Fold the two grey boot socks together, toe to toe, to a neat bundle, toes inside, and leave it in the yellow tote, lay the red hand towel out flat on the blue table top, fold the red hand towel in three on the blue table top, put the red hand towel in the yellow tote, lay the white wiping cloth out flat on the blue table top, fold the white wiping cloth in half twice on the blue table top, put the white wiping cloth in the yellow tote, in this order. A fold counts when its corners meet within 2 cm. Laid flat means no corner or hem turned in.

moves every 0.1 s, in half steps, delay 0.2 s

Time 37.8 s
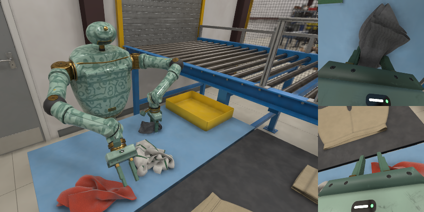C528 R481641361543563435417500445036e391595423 L498665484500600500456500590051e531576539

hold
hold
hold
L501502501500500500490
L501502501500500500490
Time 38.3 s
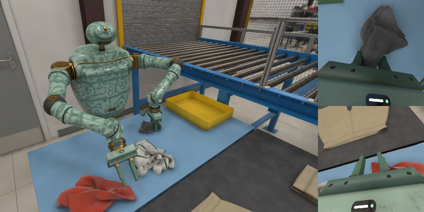C528 R481641361543563435417500445036e391595423 L498665484499600500456500590036e531576539

L500502503501500499490
L500502500501500499490
L499502501500500500490
L499502501500500500490
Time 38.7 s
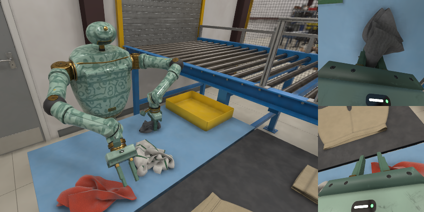C528 R481641361543563435417500445036e391595423 L498665484500600500456500590021e531576539

L499502501500500500490
hold
hold
L500502500500500500491
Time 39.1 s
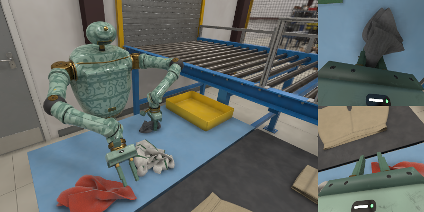C528 R481641361543563435417500445036e391595423 L498665484500600500456500590022e531576539

L500502500500500500491
L500502500500500500491
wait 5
L507458510
L515414522
L519386529
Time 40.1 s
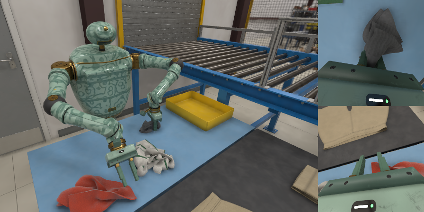C528 R481641361543563435417500445036e391595423 L498665485500600500456500590018e531576539

L524376538
L538386555503498500500
L551406576503496500500
L566440595501494501500
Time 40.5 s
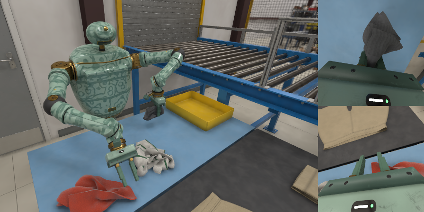C528 R481641361543563435417500445036e391595423 L504640492500600499456501590018e534563551

L574470606501492501500
L578488611503492500500
L578496611503494500500e486548633
L578498613503494500500e477566625
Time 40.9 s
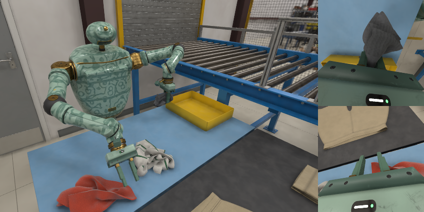C528 R481641361543563435417500445036e391595423 L519629513499600499451501587018e536559579

L579498615501492499500e466572616
L579498612501492499500e458568599
L578498611503492500500
L579498609503492500500
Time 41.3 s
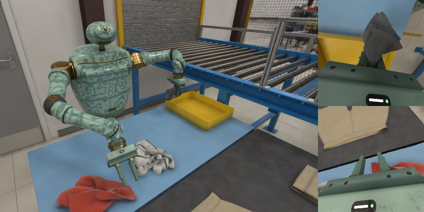C528 R481640361543563435417500445036e391595423 L537629537499600499446501584018e531572607

L579502609501492499500
L570524599501494499500
L556548581503494500500
L536568551
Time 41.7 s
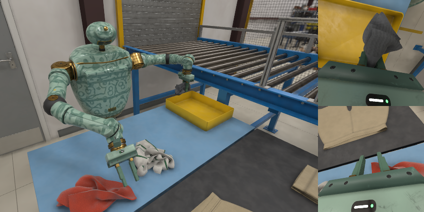C528 R481640361543563435417500445036e391595423 L554630561499600499442501581018e520585623

L518584522
L505590506500500497500
L500586503e504488499
L499574501e507480496
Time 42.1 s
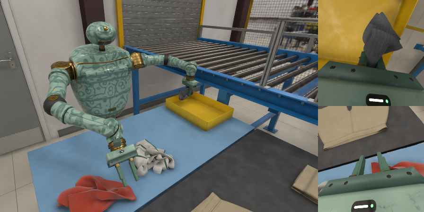C528 R481641361543563435417500445036e391595423 L561646570499600501440499580018e517588627

L500560500499498499534e510486490
L500532500
L500506500499500499540
L497496500500500500533
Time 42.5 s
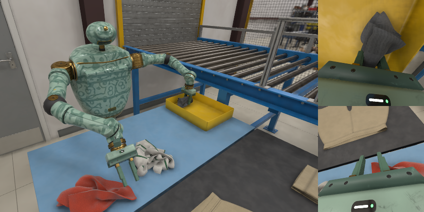C528 R481640361543563435417500445036e391595424 L561662571499600501440499580046e518585625

L499496499500500500500
L500498500
hold
hold
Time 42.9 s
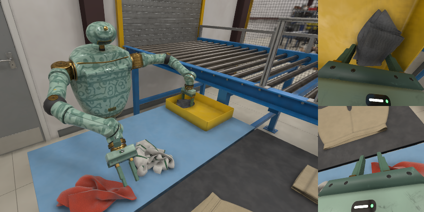C528 R481641361543563435417500445036e391595424 L561661570500600500440500580085e519585625

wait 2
L500456500
L499410499
R499500501 L495386494
R500504500 L488380484500498500500
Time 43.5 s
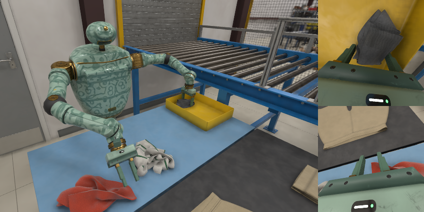C528 R481641361543563435417500445036e391595424 L561658571500600500440500580085e518585626

R500512500 L469398452500490500500
R500520500e504504502 L449424419501484501500
R500526500e507500502 L439448399501482501500
R500526500 L435460391501480501500
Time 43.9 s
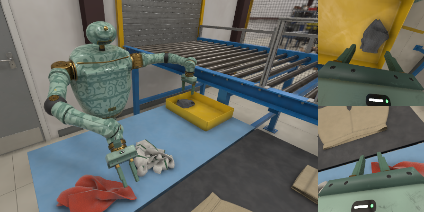C528 R481642361543563435417500445036e392596424 L558633565501600500437501578085e518583626

R500526500 L431464390501478501500
R500526500 L431464390499478501500
R500526500 L431464390499478501500e542458407
R501526501 L431466393500480500500e536458398
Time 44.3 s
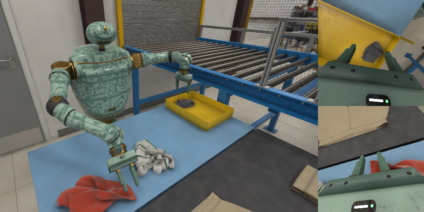C528 R481648361543563435417500445036e393597425 L544624542500600501426500567085e528577612

R501522501 L438470407500482500500e526464408
R499520501 L453476426499486501500
R499508501 L473484459
L489494488497498500500
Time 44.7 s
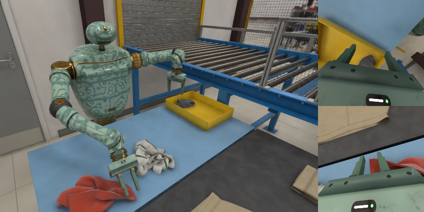C528 R482654361543563435417500445036e395601426 L530617519500600501416500555085e536568590

hold
hold
R501502499
R506524497501500499500
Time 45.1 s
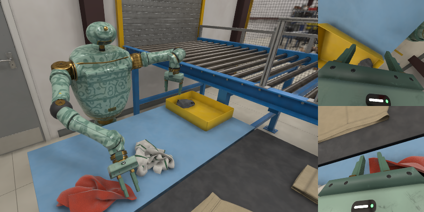C528 R482655361543563435417500445036e395601426 L526615514500600500414500552085e537567585

R510544496
R507544496
R501530499
R497520500
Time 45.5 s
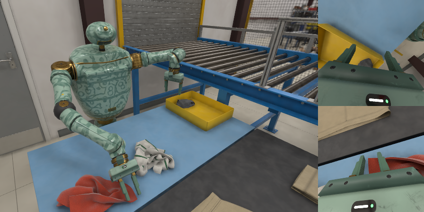C528 R483661360543563436417500445036e399604429 L526615514500600500414500552085e537567585

R497516500
R497514500
R496512501504500502488
R494510500
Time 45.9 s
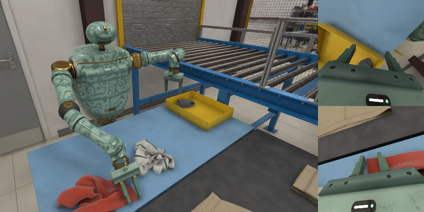C528 R483663360544562435417500444036e401606431 L526615514500600500414500552085e537567585

R493508498503500500482
R492508497
R492508497503500500494
R489506497503500500494
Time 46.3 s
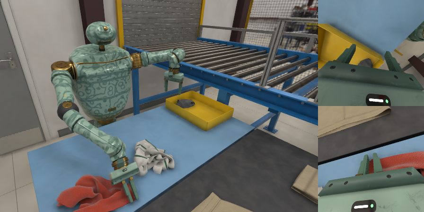C528 R483663359543562435417499444012e400606430 L526615514500600500415500552085e537567585

R490508495
R492508497
hold
hold
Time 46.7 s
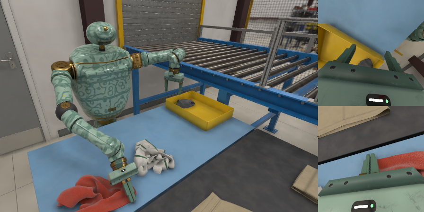C528 R482663359544562435417500444002e398606430 L526615514500600500414500552085e537567585

R490494501504498504500
R486478502504494507500
R484454504505490509500
R480430508505484512495
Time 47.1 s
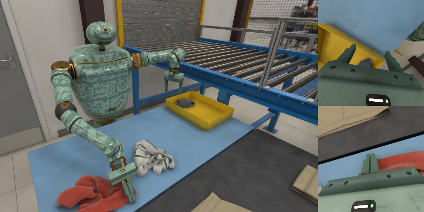C528 R481662359544563436418500443001e397605429 L527615514500600500414500552085e537567585

R473408512507478513500
R467394511509474516500
R463384513509472516500 L497500500
R461378514509468516500 L496500498499500501497
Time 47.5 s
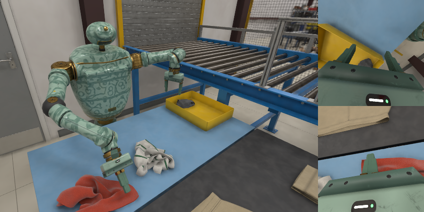C528 R477648360546569444425496434000e388595422 L526615514500600500415500552085e537567585

R460376515511466515500 L493498495497500503500
R457376515509464513500 L490496495496502504494
R453380517510464510500 L485496492493502507500
R450382519511462509500 L482498489491502508494
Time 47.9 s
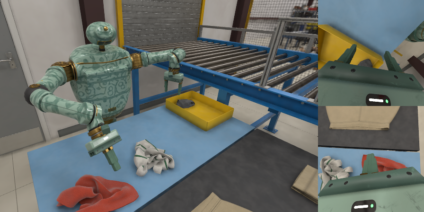C528 R468622363549578460443493418000e377579419 L526615513499600499414500552082e537567585

R445382521510460507500 L478496485487502509500
R441384522508460506500 L472496482487502512493
R437386523510458505500 L468494480485502514500
R435388524511456500500 L464494479481504515491
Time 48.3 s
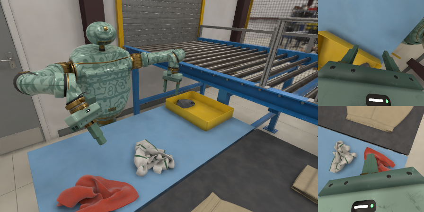C528 R458596367552583480469496405000e371566419 L522614510493599492416498553072e537569586

R434390526510456496500 L463494477480504516500
R437396526509460495500 L463494477480504516492
R451418524507468493500 L465496477481504515500
R468446524506476495500 L471498480484502512500
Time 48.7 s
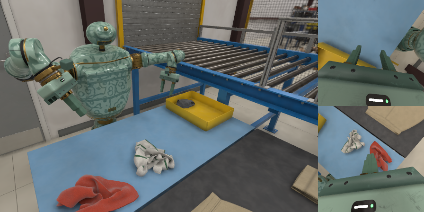C528 R444571372555583503501502400000e371553423 L514613505482596479417496556056e537571587

R475460520506480495500 L474500483485502511500
R475464520506482495500e567476522 L474500483485502511495
R481466526505482493500e528484512 L471502480483504513500
R489470535503484489500 L464504476480504516500
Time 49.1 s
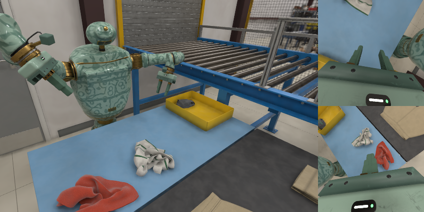C528 R435558376558580518522506403000e378546427 L507613501472591468419495558048e537574588

R487480536506486489500 L456504473477504516500
R489488538506486489500 L450504470475504517497
R508504553506486486500 L450508467472504520500
R519516564506490486500 L445512464468504521500
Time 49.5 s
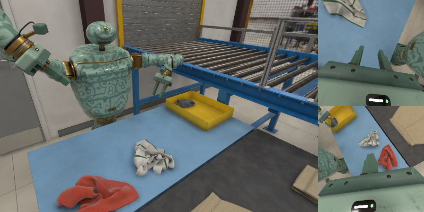C528 R432552383561575528534507406000e374544427 L499613495462581456421495561043e537578589

R528528575506494486500 L442512464468504521500
R545544589508496488500 L446510465468504521500
R558554598507498490500e456554491 L454510471474502519500e500526492
R564554604506500492500 L470508482481502512500
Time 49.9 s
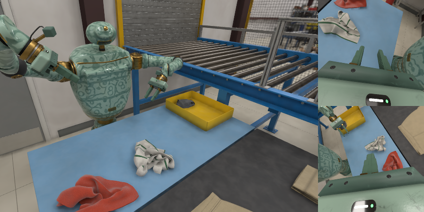C528 R436555396565567535542507409000e358554423 L488616488449563442423497564040e537584589

R562548606 L481504488487502507500
R560542600503500497500 L489504494
R555538588 L496502498499500501500
R545532572 L497500500
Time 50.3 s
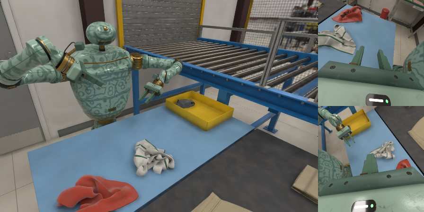C528 R450566418568563537543507410000e352563421 L480617483442548434425500566040e537589587

R533522554501498499500
R523514536
R513510523
hold
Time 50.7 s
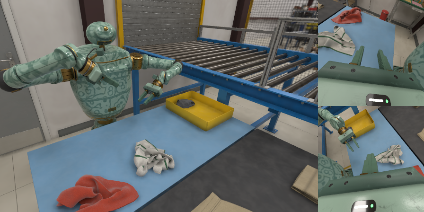C528 R460573434569562538543508410000e356566420 L480618482442547434425499566040e537590586

hold
hold
R508526473500514508510
R518552445498526518500
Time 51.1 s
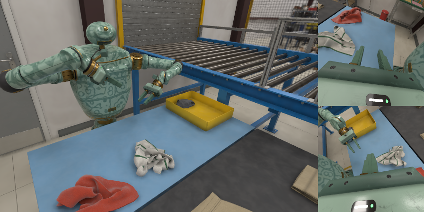C528 R462574437569562538543508410000e357567420 L479618482442547434425500566040e537590586

R524568432498534521500
R526574425496540520505e518494499
R524578420494544520500
R524578420494544517505
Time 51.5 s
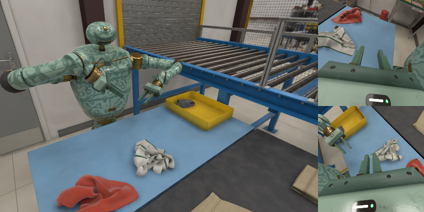C528 R465584427567569527527511404010e360567419 L480618482442547434425499566040e537590586

R526580419494546514500
R526580419492546512506
R526578419491546508500
R526578419490548504505
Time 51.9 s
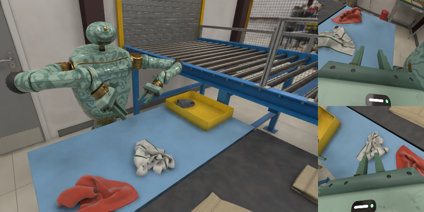C528 R471602409562579503493510401020e366567419 L480618482442547434425500566040e537590586

R526578419490548501500
R526578419489548500505
R526578419487546495500
R527578420488546492505
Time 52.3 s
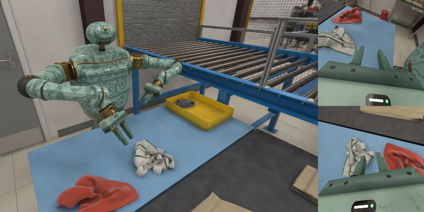C528 R476620391554581478458503409031e376572419 L480618482442548434425500566040e537590586

R527578423486544491500
R524576429486540488500
R516572447488530490500
R510568469490518493500
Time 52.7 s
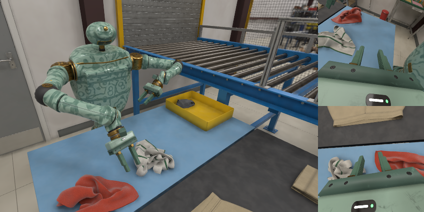C528 R483640371545575452427499431041e393586423 L480618482442548434425500566040e537590586

R506556486
R502540496499502499503
R500522500
hold
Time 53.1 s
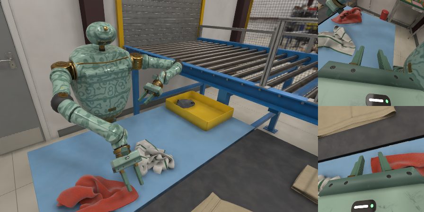C528 R485653365542571443420499440041e399594426 L480618482442548434425500566040e537590586

R499500501
hold
hold
hold
R499512499
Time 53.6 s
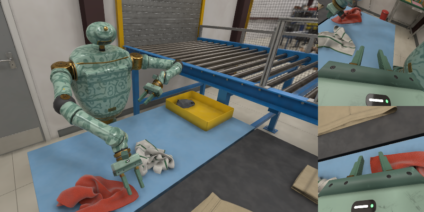C528 R485655365542571443420499440044e400595427 L480618482442547434425500566040e537590586

R499538499497502500500
R499548499
R499538499
R500522500
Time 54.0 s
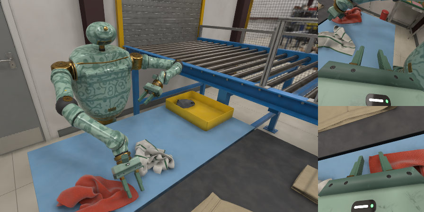C528 R485661365541571442419499441044e401598428 L480618482442547434425499566040e537590586

R499516501
R499512501
R497510503
R496510501503500500485
